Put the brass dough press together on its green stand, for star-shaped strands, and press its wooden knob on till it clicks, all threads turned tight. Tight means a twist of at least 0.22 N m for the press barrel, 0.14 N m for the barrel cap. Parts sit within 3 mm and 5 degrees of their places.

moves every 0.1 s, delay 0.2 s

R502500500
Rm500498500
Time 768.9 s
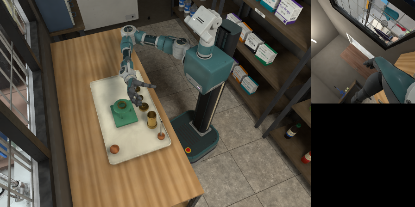C553 R488699407584487447446480418096t515488623i521606624m504606625r487607622l472604602e461712533

Ri498500500m500481499r500489501l500498501
Ri496500500m500456485r500458494l502476507
Ri495500500m502445462r502437467l506446496
Rm502459456r503450448l507439468
Ri498500500m502483469r502477457l505462455
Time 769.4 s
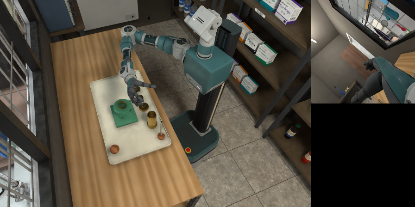C553 R489699407584487447446480418092t515488623i519605624m504584623r487590622l472597606e461712533

Rl501489465
Rm500499494l500500486
Rm500500496r500500498l500502495
R501498499r500500498l500501497
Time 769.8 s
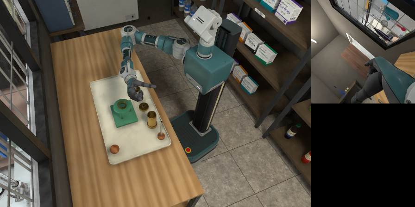C553 R489699407584487447446480418072t515488623i516605624m506544579r490539571l479538566e461712533

R501495499r500500498e500495501
R502491499r500500498l501500499e500490500
R502487500l501500499e501486501
R502483500e501483501
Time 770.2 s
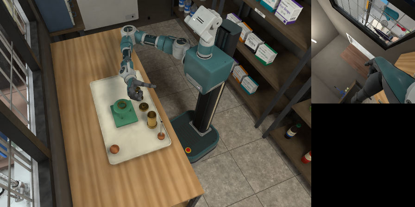C553 R488699407584487447446480418072t515488623i515605624m506544575r490539569l478539561e461711533

R501479500r500501499e501479501
R502475500e501475501
R502471500r500501499e501472500
R502468500e501470500
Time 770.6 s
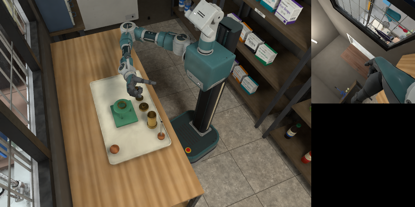C553 R488692407584487447446480418072t515488623i515605624m506544575r490539567l479539560e461704533

R501469499e500471501
R501474499e501475500
R502476499e501476500
R502476500e501476501
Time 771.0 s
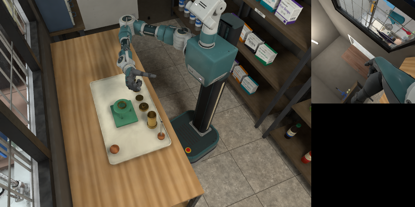C553 R488679407584487448446480418072t515488623i515605624m506544575r490540567l479539560e461693533

R502476500e501476501
R502476500e501476501
R502475500e501475501
R502475500e501474501
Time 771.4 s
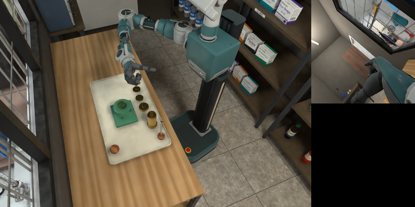C553 R488670407584487447446480418072t515488623i515605624m506544575r490540566l479539560e461683533

R502475499e501475500
R502475499e501475500
R502475499e501475500
R501476500e501476501
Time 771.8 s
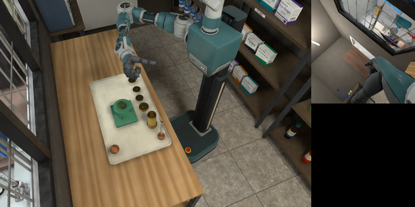C553 R488661407584487447446480418072t515488623i515605624m506544575r490540566l479539560e461673533

R502476500e501476501
R502475500e501475501
R502475500e501474501
R502475499e501475501
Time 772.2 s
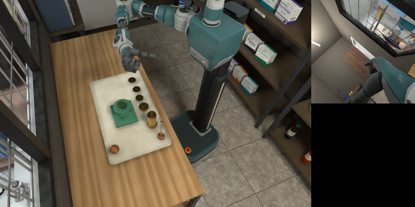C553 R488650407584487447446480418072t515488623i515605624m506544575r490540566l479539560e461663533

R502476499e501475500
R502475499e501475500
R502475500e501475502
R502474500e501475502
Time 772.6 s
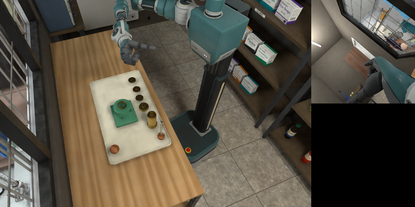C553 R488640407584487447446480418072t515488623i515605624m506544575r490540566l479539560e461653533

R502475500e501476501
R502478499e501477501
R502482499e501479501
R502486500e501484502
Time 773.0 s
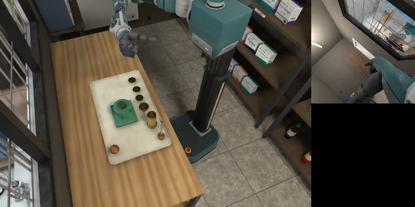C553 R488630407584487447446480418072t515488623i515605624m506544575r490540566l479539560e461643533

R502491500e501490503
R502496500
Re500497501
hold
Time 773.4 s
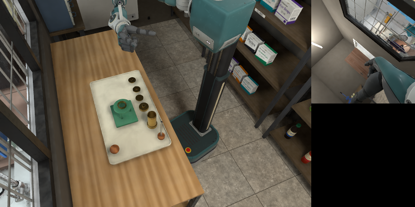C553 R488625407584487447446480418072t515488623i515605624m506544575r490540566l479539560e461637533

hold
hold
hold
B500501501
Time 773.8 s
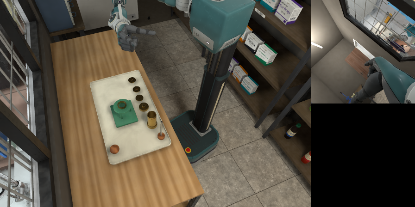C553 R488624407584487447446480418072t515488623i515605624m506544575r490540566l479539560e461636533

B502507504
B504516509
B507526515
B509536521
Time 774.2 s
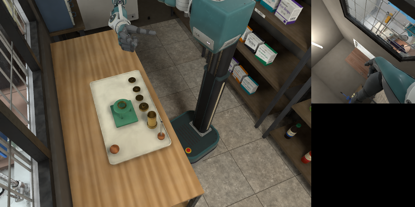C553 R489624406584487448446479418072t515488623i515605624m506544575r490540566l479539560e461636532

B512545526
B513553530
B514559534
B515564538
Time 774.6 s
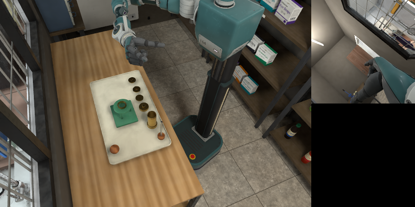C553 R499624386587487453451480415072t515488623i515605624m506544575r490540566l479539560e462637512

B516568540
B517571541
B517573542
B517573542
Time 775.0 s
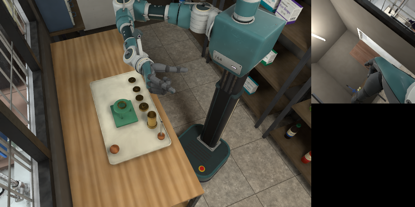C553 R518624353592487463461480410072t515488623i515605624m506544575r490540566l479539560e468636477

B516571542
R502499501 B516568540
B515563537
B514558533
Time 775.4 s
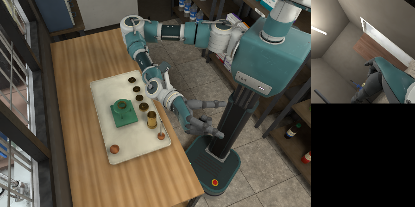C553 R540624324595487472470480407072t515488623i515605624m506544575r490540566l479539560e479636437

B513551530
B511544526
B509535521
B507526515
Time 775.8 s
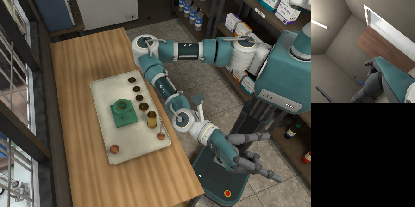C553 R566624296598487483480480404072t515488623i515605624m506544575r490540566l479539560e492636406

B504516509
hold
hold
hold
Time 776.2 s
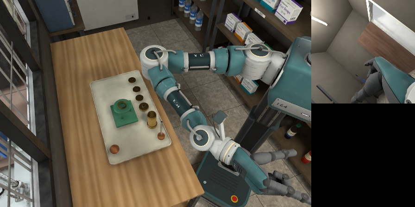C553 R576624286598487487484480403072t515488623i515605624m506544575r490540566l479539560e499636391

hold
hold
hold
hold
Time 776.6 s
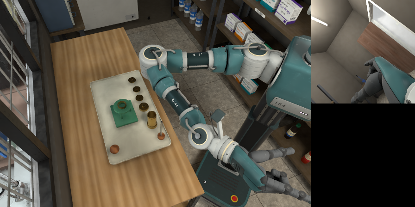C553 R575624288598487486484479403072t515488623i515605624m506544575r490540566l479539560e499636391

hold
hold
hold
R503500500
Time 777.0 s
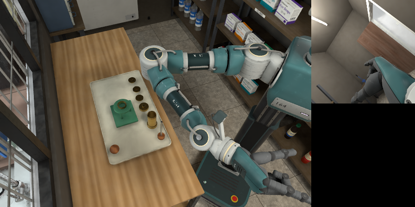C553 R576624287598487487484480403072t515488623i515605624m506544575r490540566l479539560e499636390

R504500499
R504499498500501499500
R505499498
R505499498501501499500e500509500
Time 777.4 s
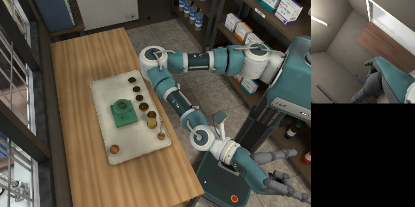C553 R576624287598487487484480403072t515488623i515605624m506544575r490540566l479539560e499637390

R506499498501501499500
R506499497501502498500
R506498497501502497500
R505498496502503497500e502516497
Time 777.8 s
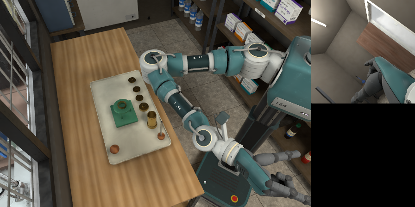C553 R578623285598485485482481404072t515488623i515605624m506544575r490540566l479539560e499640389

R504498496502503497500e503520497
R503498496502504496500e503520498
R502497496502504496500e503519499
R501498496502505495500e505522498
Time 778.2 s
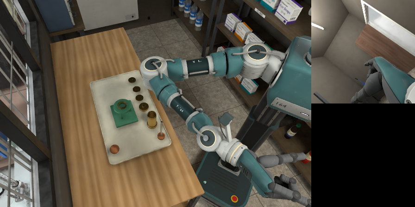C553 R579623283596482481478484404072t515488623i515605624m506544575r490540566l479539560e500646387

R498498496502505495500e506525500
R496499496503506494500
R492499497503507494500
R489500498504508493500
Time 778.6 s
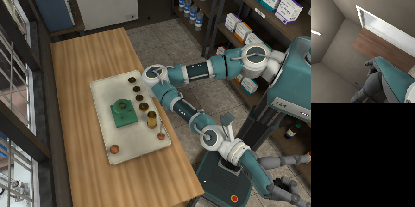C553 R578622282594477475471488405072t515488623i515606624m506544575r490540566l479539560e502655386

R485501498504509493500e511531508
R481503499505510493500e514534510
R477506500506511492500e516534513
R472508502507512492500e517532516
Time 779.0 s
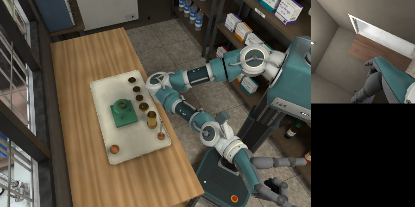C553 R573622280588470463460496408072t515488623i515606624m506544575r490540566l479539560e506666387

R468512504507513492500e519532519
R465515508508514492500e521531522
R461519510509515491500e524530525
R458523514510515491500e526527528
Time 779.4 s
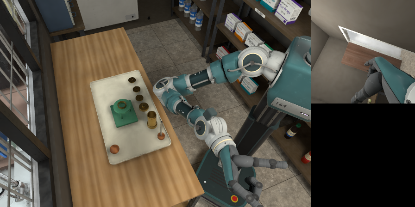C553 R559626280576465445445511417072t515488623i515606624m506544575r490540566l479539560e512679393

R456528518511516492500e528525530
R455533523513517492500e529523533
R454536528514518492500e531519535
R455538534515518492500e532515537
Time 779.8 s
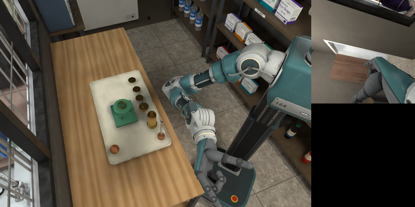C553 R543634285560466428433527431072t515488623i515606624m506544575r490540566l479539560e523690404

R456540540516518493500e533511538
R458542546517518494500e534508539
R461543551518519494500e535503540
R465542556518519494500e535499540
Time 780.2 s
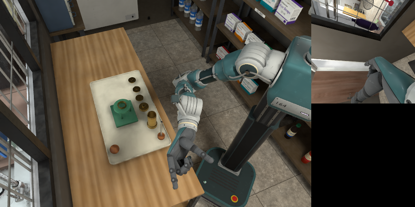C553 R523650298537478410423547457072t515488623i515606624m506544575r490540566l479539560e535697418

R469539561519519495500e534494540
R472537566520518495500e534490539
R475533570521518496500e533486537
R461533582524525497500e530485532
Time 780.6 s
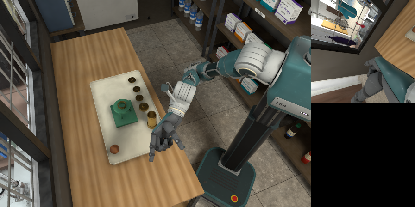C553 R505670323509504400420561496072t515488623i515606624m506544575r490540566l479539560e549697434

R435533598526535499500e521490520
R418530609526543500500e509497507
R422525613523546500500e501503498
R439518613520545499500e499505495
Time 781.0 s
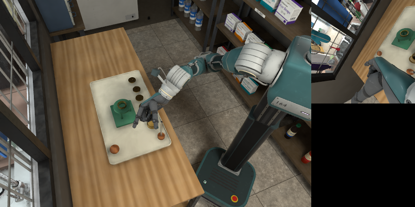C553 R484685360472537411431557545072t515488623i515606624m506544575r490540566l479539560e562691447

R459514613518544497500e499505494
R477511610516542496500e498504494
R491509604515541496500e498504495
R502508596513539496500e498504495
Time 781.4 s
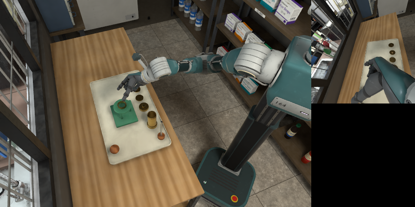C553 R460693407432558454474539588072t515488623i515606624m506544575r490540566l479539560e563692446

R511507586512536495500e497504495
R518507575510532494500e497504495
R521509563509528493500e497503496
R521512549508522491500e496501497
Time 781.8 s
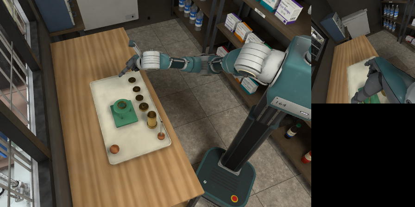C553 R462696447425566502523523595072t515488623i515606624m506544575r490540566l479539560e563694445

R517516534506514488500e495500498
R512517521504508487500e494500498
R508516512503504488500e494499498
R506514507502501489500e495499499
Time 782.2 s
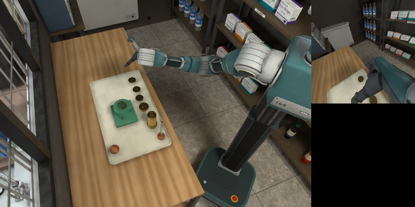C553 R470701467439574527549509587072t515488623i515606624m506544575r490540566l479539560e563695444

R504510504501500492500
R503506502501500495500
R502502500
R501500499500500499500
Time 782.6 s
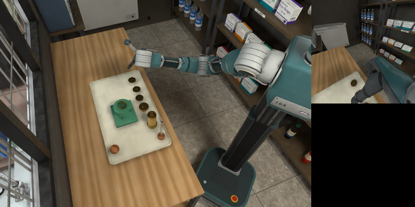C553 R472707470449581530551501586072t515488623i515606624m506544575r490540566l479539560e562694444

R501499499
hold
hold
hold
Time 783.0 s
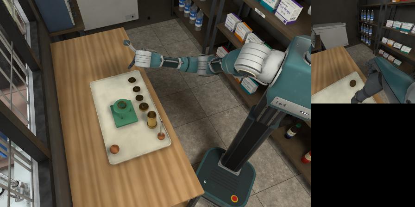C553 R473707471451582530552499586072t515488623i515606624m506544575r490540566l479539560e562694444

hold
R501499498
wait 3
R501501498t500505501i500495501
R502505498t500511502i500490502
R503523497501501500500t500511501i500488501
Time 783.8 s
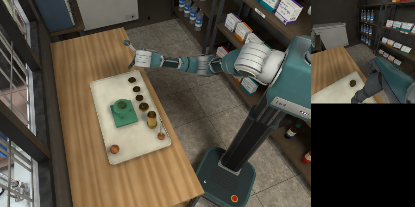C553 R473707471451582530551499586072t515488623i515605624m506544575r490540566l479539560e562694444

R504542497501503501500t500513500i500487500
R504558496501504501500t500510500e509515485
R503564496501504502500t500510500i500490500m500500499r500500499l500500499e507514484
R503567497501504502500t500502500i500498500l500499500e503514482
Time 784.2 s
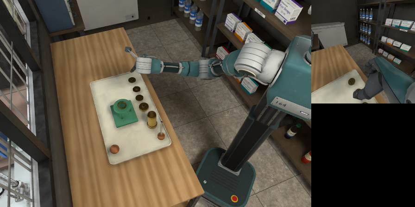C553 R474716470452582531553499585052t515501625i516591625m506544575r490540566l479539560e564697441

R502567497501504501500e499514480
R501564498501503501500t500499500l500500501e493511481
R500559499500502501500e490508482
R499544500e489505486
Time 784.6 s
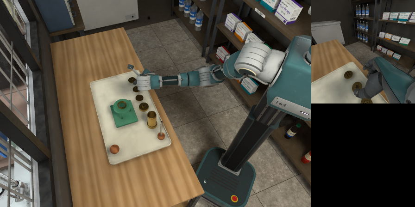C553 R474746470452580536558498581043t515507625i516585625m506544574r490540566l479539560e566703434

R498527500e489502491
R499512501
R500505501
hold
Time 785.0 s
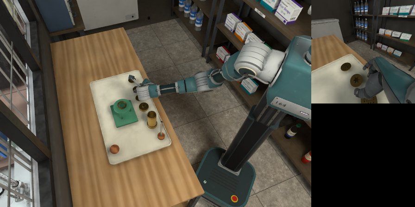C553 R474761470452580537560499580043t515507625i516586625m506544574r490540566l478539560e563706429

hold
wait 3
R500500500
R499501500
R499502500
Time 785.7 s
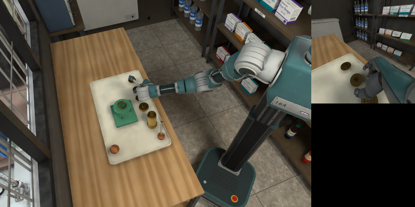C553 R473763470452580536559499580043t515507625i516586625m506544574r490540566l478539560e562706428

R498502501
R498502502
R497502502
R497502502
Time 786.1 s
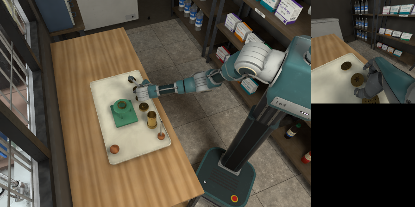C553 R473764471452580536560499580043t515507625i516586625m506544574r490540566l478539560e561705428

R498503502
R498503502
R498503502
R497502502
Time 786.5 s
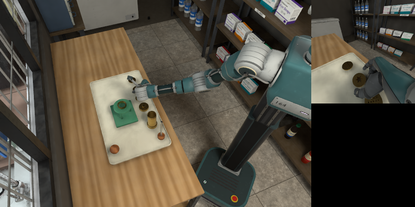C553 R471765472452580536560499580043t515507625i516586625m506544574r490540566l478539560e559705428

R498502502
R498503501
R499504500
R500505499
